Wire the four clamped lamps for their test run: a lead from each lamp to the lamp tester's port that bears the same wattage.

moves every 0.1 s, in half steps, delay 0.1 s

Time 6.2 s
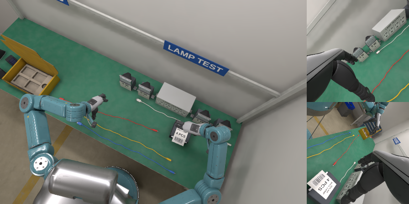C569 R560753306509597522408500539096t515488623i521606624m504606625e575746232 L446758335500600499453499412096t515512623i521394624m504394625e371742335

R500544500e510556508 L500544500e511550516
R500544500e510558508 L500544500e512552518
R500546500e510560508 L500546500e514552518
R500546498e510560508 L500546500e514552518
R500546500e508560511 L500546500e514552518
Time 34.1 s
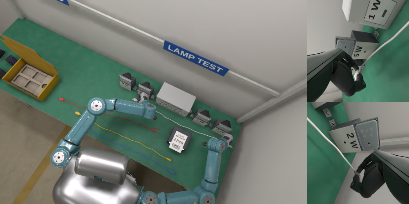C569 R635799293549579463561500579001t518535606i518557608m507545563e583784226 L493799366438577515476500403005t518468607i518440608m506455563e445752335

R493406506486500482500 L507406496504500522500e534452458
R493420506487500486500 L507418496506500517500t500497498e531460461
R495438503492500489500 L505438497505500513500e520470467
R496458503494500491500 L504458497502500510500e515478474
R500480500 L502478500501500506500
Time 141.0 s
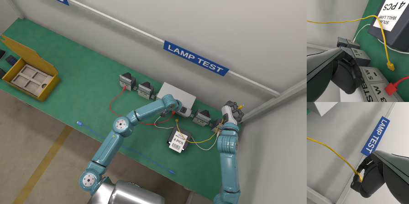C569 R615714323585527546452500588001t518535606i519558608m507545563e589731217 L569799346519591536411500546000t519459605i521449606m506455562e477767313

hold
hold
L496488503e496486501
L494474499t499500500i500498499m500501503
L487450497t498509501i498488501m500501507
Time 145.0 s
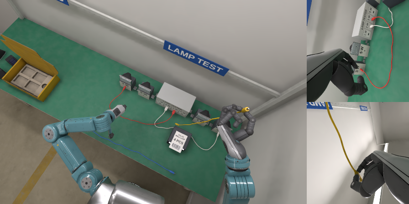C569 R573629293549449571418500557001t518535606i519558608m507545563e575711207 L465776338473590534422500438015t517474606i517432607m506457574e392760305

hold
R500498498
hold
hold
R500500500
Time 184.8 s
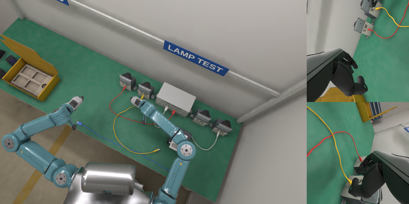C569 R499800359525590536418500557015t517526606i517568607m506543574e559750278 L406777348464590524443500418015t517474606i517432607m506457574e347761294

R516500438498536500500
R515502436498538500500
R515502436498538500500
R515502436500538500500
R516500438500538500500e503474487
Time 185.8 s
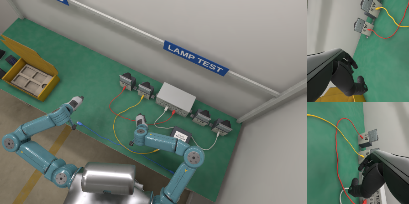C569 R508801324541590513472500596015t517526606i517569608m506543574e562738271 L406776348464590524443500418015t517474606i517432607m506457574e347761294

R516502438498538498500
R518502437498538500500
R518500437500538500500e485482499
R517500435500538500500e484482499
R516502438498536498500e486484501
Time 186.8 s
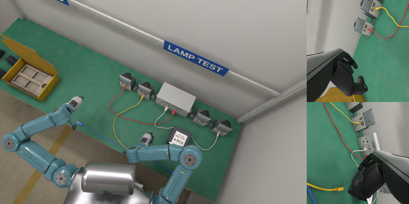C569 R516801295541590488529500596015t517526606i517569608m506543574e556729269 L406776348464590524443500418015t517474606i517432607m506457574e347760294

hold
R500500500
hold
hold
B498496495
B494484480
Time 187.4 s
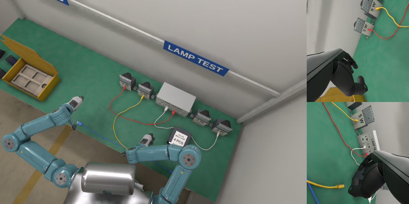C569 R517801294542590486531500595015t517526606i517569608m506543574e556729269 L407777348465590524443500418015t517474606i517432607m506457574e347760294

B489470463
R507500496500500502500 B485461454
B486462456
B490473468
B496489486
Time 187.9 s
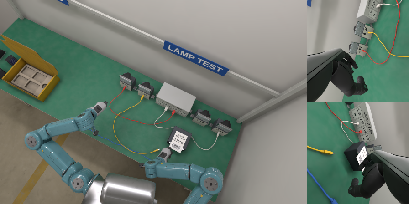C569 R545801271539590481544500590015t517526606i517569608m506543574e580729241 L444776340468590530432500427015t517474606i517432607m506457574e377760296

hold
hold
hold
hold
hold
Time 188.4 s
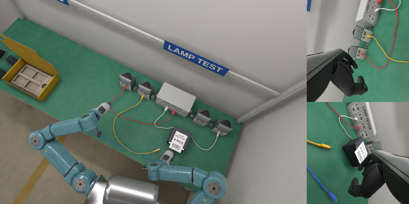C569 R545801271539590481545500589015t517526606i517569608m506543574e580729240 L444776340468590530431500427015t517474606i517432607m506457574e377760296

hold
R495504503500492500500
R486506509500484500500
R478512515500476500500
R473514520500470500500
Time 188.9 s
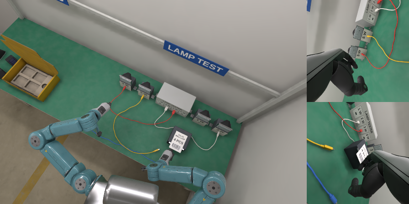C569 R542803273541590485535500594015t517526606i517569608m506543574e579730241 L444776340469590530431500427015t517474606i517432607m506457574e377760296

R470516522500466500500
R466516525500464500500
R466518525500462502500
R468518523500462502500
R470518522500462500500
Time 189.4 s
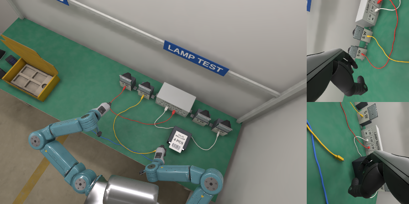C569 R534807279544590498503500600015t517526606i517569608m506543574e579734244 L444776340469590530431500427015t517474606i517432607m506457574e377760296

R468518523500462500500e501510506
R468516525500464502500e503508504
R470516522500464502500
R473514520500470502500
R481512516500476500500
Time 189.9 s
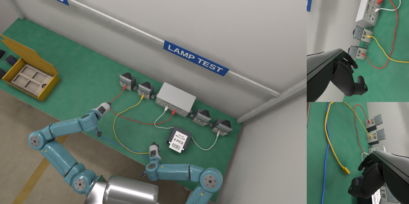C569 R526811286542590512471500596015t517526606i517569608m506543574e579737246 L444776340469590530431500427015t517474606i517432607m506457574e377760296

R488508511500484500500
R493504506
R496502501500496502500
R498500500
R502500500500500500500
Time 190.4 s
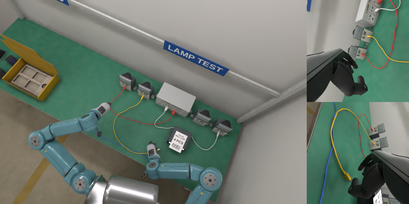C569 R524813288540590516463500593015t517526606i517569608m506543574e580738246 L444776340469590530431500427015t517474606i517432607m506457574e377760296

hold
R500500500
R502506502
R509518504
R511532506
R507540505
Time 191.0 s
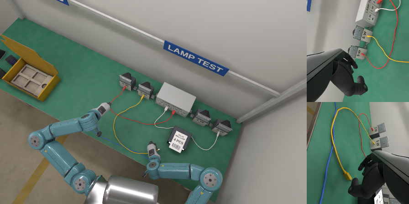C569 R525814288541590515464500593015t517526606i517569608m506543574e580740246 L444776340469590530431500427015t517474606i517432607m506457574e377760296

R503538504e497522513
R500526502e496512509
R499512504
R496504509
R495502515
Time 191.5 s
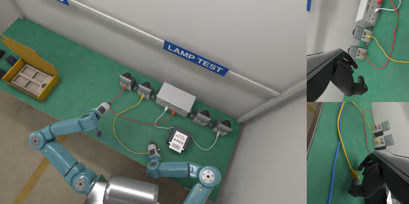C569 R526822289541590516464500593015t517526606i517569608m506543574e580745249 L444776340469590530431500427015t517474606i517432607m506457574e377760296

R494500520
R492500520
R491500518
R494494511
R496482499
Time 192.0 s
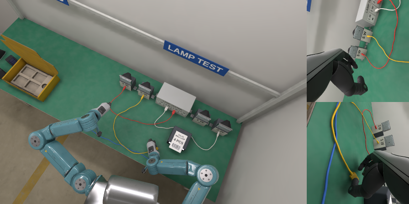C569 R524822294541590515464500593015t517526606i517569608m506543574e578745251 L444776340469590530431500427015t517474606i517432607m506457574e377760296

R498470490
R499464484
R499468484e502474487
R500478490e500478490
R499488496
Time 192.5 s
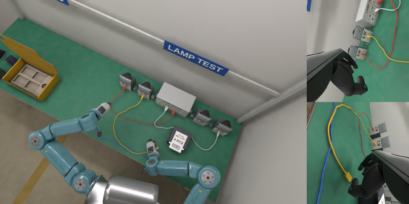C569 R523815291540590516464500593015t517526606i517569608m506543574e579741248 L444776340469590530431500427015t517474606i517432607m506457574e377761296

R500494498
hold
hold
hold
R500514502500498500500
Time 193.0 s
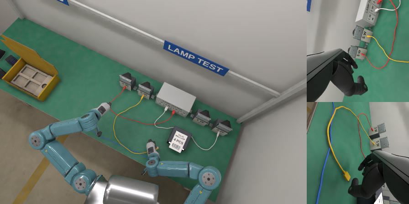C569 R523814291541590515464500593015t517526606i517569608m506543574e579739247 L444776340469590530431500427015t517474606i517432607m506457574e377761296

R500530502
R500546500500498500500
R500550500
R498538500
R500522500
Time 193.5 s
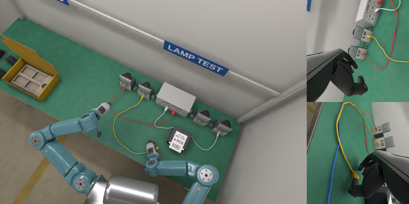C569 R523824291540590516463500593015t517526606i517569608m506543574e578746251 L444776340469590530431500427015t517474606i517432607m506457574e377761296

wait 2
R500504500
hold
Ri500500501
R500502498500498500500t500505500i500496501
hold
R501502496i500495500
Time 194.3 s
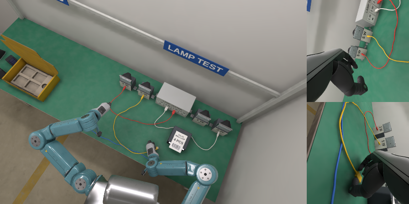C569 R523824291540590517462499592012t517529606i517567608m506543574e578747251 L444776340469590530431500427015t517474606i517432607m506457574e377761296

R501504496i501495500
Ri501495500
Rt500501500i500495500
Rt500502500i500495500
Rt501503500i501495500
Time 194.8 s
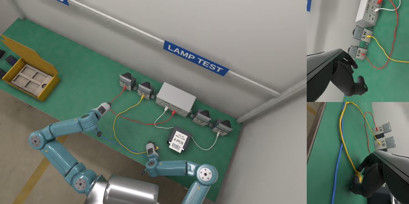C569 R523824291540590517462499592007t517531606i518563608m506543574e578747251 L444776340469590530431500427015t517474606i517432607m506457574e377761296

R502500498i501495500
R502492498t500499499i500499499e499488496
R502482498500500498500t500502498i500496498m500500498e497480495
R500468500503500493500t500506497i501494496m500500497e489468494
R500452500504500489500t500504498i500497498m500500497
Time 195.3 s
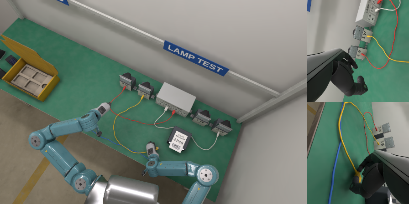C569 R524821291542589517462500592005t518532606i518560607m506543572e578743250 L444776340468590530431500427015t517474606i517432607m506457574e377760296

R498432500507500482500t500503499i500497499m500500497
R498422500508500480500m500500497
R498420500508500478500m500500497
R500430500509500482500m500500497e472448481
R500448500505500487500
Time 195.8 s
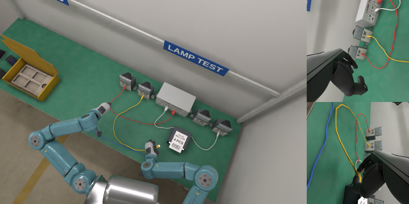C569 R524803291555581522462500592004t517533606i518561608m506543568e573732247 L444776340468590530431500427015t517474606i517432607m506457574e377760296

R500468500502500491500i501496498m500500497
R500486500501500496500
hold
Rm500501498
hold
R500500500
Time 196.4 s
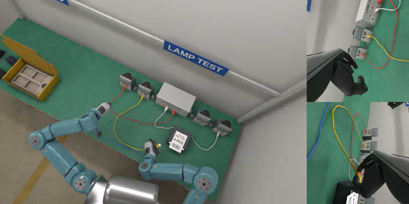C569 R524797291559577524462500592005t517533606i518561608m506544563e570727245 L444776340469590530431500427015t517474606i517432607m506457574e377760296

hold
hold
R500500502
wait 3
R506496517500498500500t501505498i501494497
R513494536500494500500
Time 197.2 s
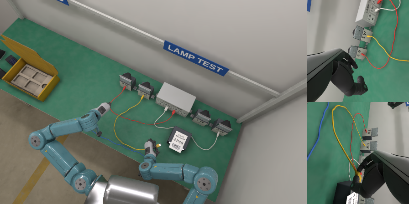C569 R524797292559577525461500592005t518533606i518561608m506544563e570727245 L444776340469590530431500427015t517474606i517432607m506457574e377760296

R522490559500490500500t501506498i501493497
R529486574500488502500m500501499e529512490
R533484583500486502500
R536486587500486502500t500508496i501492496
R540492588498484502500t501509496i502491496
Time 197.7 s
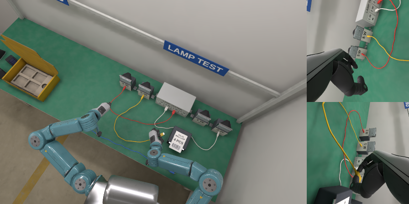C569 R532794312555578530452500588005t518533606i518560608m506545563e578731243 L444776340469590530431500427015t517474606i517432607m506457574e377760296

R548494586497484505500t501511495i502490495e528526496
R556498583497482507500t501512494i502488494e528528496
R561504577497480507500t501514493i502487493e530532498
R568514566495476507500i503486492e530536496
R572524555496474509500
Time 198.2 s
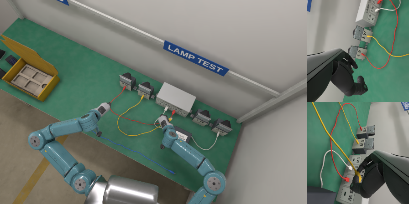C569 R546795333545582535437501578005t518533606i518560608m506545563e585739243 L444777340469590530431500427015t517474606i517432607m506457574e377760296

R570528535496470509500
R564532515495468507500
R554530505499472504500
R539524502501478504500
R523516501498486502500t502512494i500488493
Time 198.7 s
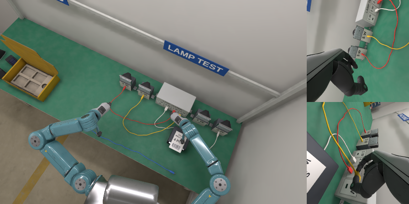C569 R561802338530586542421498561005t517533606i521560608m506545563e594752239 L444776340469590530431500427015t517474606i517432607m506457574e377760296

R512508500t501508496i499492495
Rt501506497i499494496
R502502500500498500500
hold
R500500500
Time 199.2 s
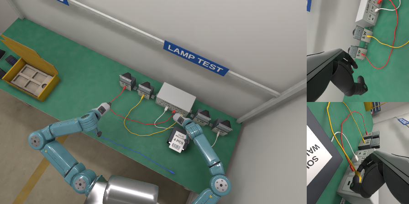C569 R563803338528586542419498558005t518533606i518561608m506545563e595754239 L444776340469590530431500427015t517474606i517432607m506457574e377760296

hold
hold
R500514500498498498500
R502530502497496496500
R502546502495492495500
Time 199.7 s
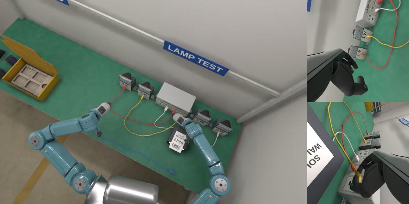C569 R563806338528586542418500557005t518533606i518561608m506545563e595756240 L444776340469590530431500427015t517474606i517432607m506457574e377760296

R502552502495490495500
R505540503495486497500
R507524505498484498500
R507510505500484500500
R507506505500488500500
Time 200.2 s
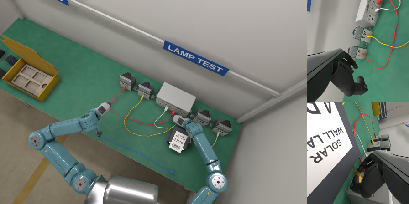C569 R564815339525587543411503546005t518533606i518561608m506545563e594764242 L444776340469590530431500427015t517474606i517432607m506457574e377760296

R505502503500492500500
R502502502
R502500502500498500500e498494502
hold
hold
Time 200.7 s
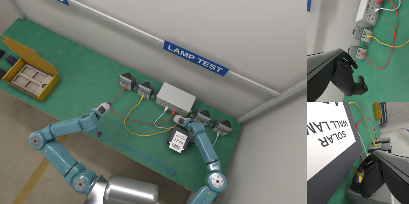C569 R565815340524587544410503542005t518533606i518561608m506545563e594764242 L444777340469590530431500427015t517474606i517432607m506457574e377760296

hold
R500500500500500502500
R500500502
R503500504502500502500
R501500504
R501500504
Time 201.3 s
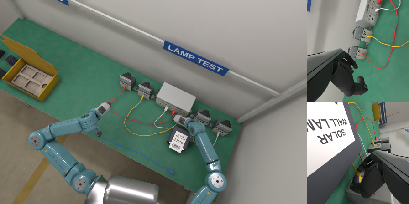C569 R565815340523587544409502542005t518533606i518561608m506545563e594765242 L444776340469590530431500427015t517474606i517432607m506457574e377760296

R501500504
R503500504
R505500505
R505498505
R503498505t500507497i501493497
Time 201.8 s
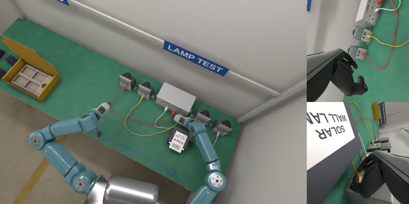C569 R565815341522587545409502542005t518533606i518561608m506545563e593766243 L444776340469590530431500427015t517474606i517432607m506457574e377760296

R503500504t500508496i502491496
Rt500510495i502490495
Rt500511495i502489495
Rt500513494i502488494
Rt500514493i502486493
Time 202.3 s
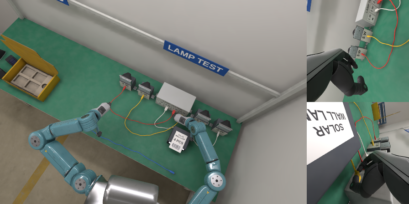C569 R566815341522587545409502542005t518533606i518560608m506545563e593766243 L444776340469590530431500427015t517474606i517432607m506457574e377760296

hold
hold
Ri503486492
hold
Rt501518490i503483489
R503502504t502520488i504481487
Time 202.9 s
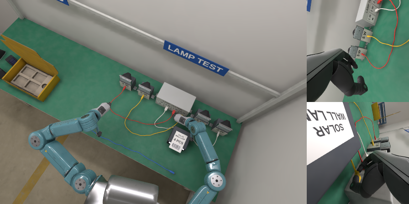C569 R566815341523587545409502542005t518533606i519560608m506545563e593766243 L444776340469590530431500427015t517474606i517432607m506457574e377760296

R503502504500500502500
R503504504504500509500t502521488i502480487
R505502505506502511500
R507502507500502500500
R508502509494500489500
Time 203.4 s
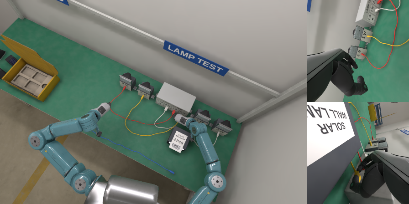C569 R566815341518587547410496543005t518533606i519560608m506545563e594768242 L444776340469590530431500427015t517474606i517432607m506457574e377760296

R508502509492500483500
R508502509493500487500
R508502509500502498500
R510502510506502507500
hold
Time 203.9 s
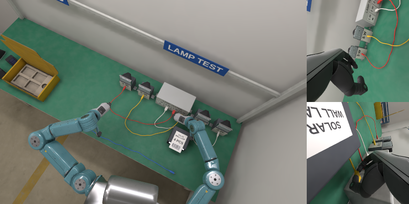C569 R566815342524587544409503542005t519533606i519560608m506545563e592766244 L444776340469590530431500427015t517474606i517432607m506457574e377760296

R507502507501500504500
R505500503
hold
Rt500519489i503482489
R502500502t500509496i501491496
R500500502t500499500i500499500
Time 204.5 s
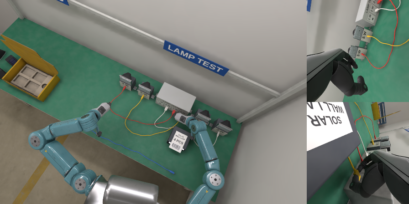C569 R566815343522587544409502542005t519533606i519560608m506545563e592767244 L444776340469590530431500427015t517474606i517432607m506457574e377760296

R500500502500500500500i500501500
Rt500498500i500502500
R500502498t500498500i500503500
R496502493496502503500t500497501
R493502485495504505500t500498500
R489502478493506506500t499500500m500499505
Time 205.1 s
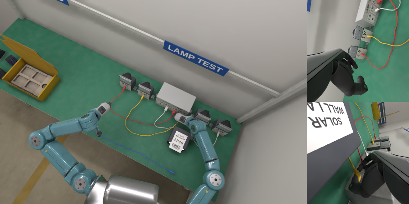C569 R566815342521588543410501543010t519529607i519563608m506545563e592767244 L444776340469590530431500427015t517474606i517432607m506457574e377760296

R490504480493506506500i499501499m500499506
R493502487495504503500m500500506
R497502495t499500500m500500506
Rm500499505
Rm500500502
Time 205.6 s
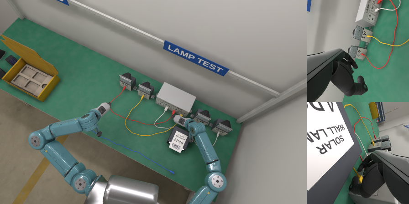C569 R564816338520590539411500546010t518530607i518565608m506544571e594766242 L444776340469590530431500427015t517474606i517432607m506457574e377760296

Rm500500502
Rm500500502
Rt500504499i501496500
Rt500505499i501495500
R500502498t500505500
Ri500495500
Ri500495500
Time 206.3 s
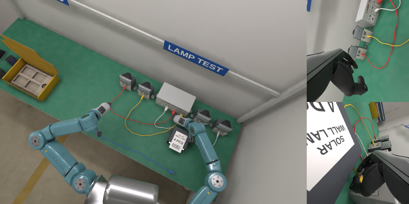C569 R564816338520590539411500546003t518534606i518560608m506544574e594766242 L444776340469590530431500427015t517474606i517432607m506457574e377760296

Ri500495500
R500500502t500502500i501495500
R503500504t500503500i501495500e496494503
R503498505t500503500i501495500
R506496507t500503500i499500500
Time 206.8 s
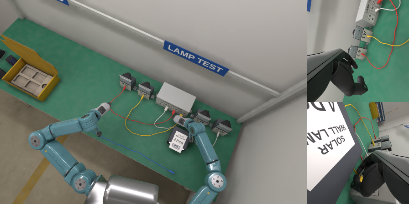C569 R564816338520590538411500546000t518537607i519553608m506544574e593765242 L444776340469590530431500427015t517474606i517432607m506457574e377760296

R506496509t500504497i501496497
R508496511t501509494i502490494m500500497
R508498511t501514491i503485491
R511498512m500500497
R513498514m500500497
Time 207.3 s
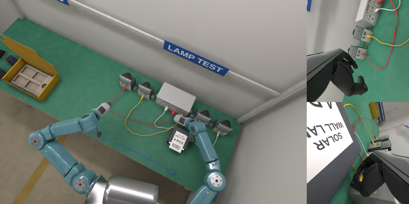C569 R565816339520590538411500546000t519537606i519552607m506544571e593766243 L444776340469590530431500427015t517474606i517432607m506457574e377760296

R513498516m500500497
R513498516m500500497
R513500514
Rm500500497
hold
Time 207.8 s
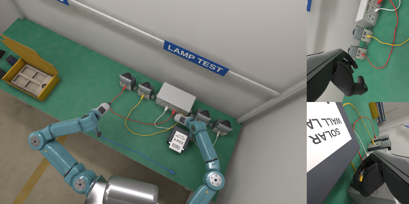C569 R565816340520590538411501545000t520537605i519552607m506544567e592766244 L444776340469590530431500427015t517474606i517432607m506457574e377760296

hold
R511498514t500516491i503485490m500500497
R511496516t501521486i504481486m500501498
R514496518t502522486i505480485m500501498
R516496517
R518496519
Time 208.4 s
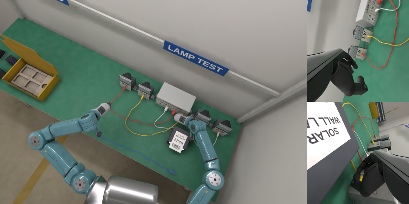C569 R565816341520590538411501545000t520538605i519552606m506545563e591766245 L444776340469590530431500427015t517474606i517432607m506457574e377760296

R519496521
hold
hold
R515496513t501520488i504481488m500500499
R510498508t500517491i503484491
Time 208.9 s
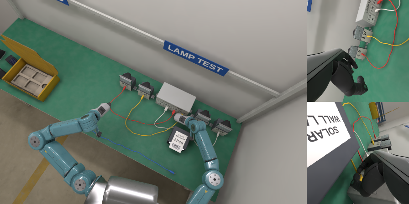C569 R565816341520590538411501545000t520538605i519552606m506545563e591767245 L444776340469590530431500427015t517474606i517432607m506457574e377760296

R503498504t500513494i503488494
R500500500t500510496i502490496
R498502498t499509496i501492496
R497500496t499508496i501493496
R500500498t499507496i500493496
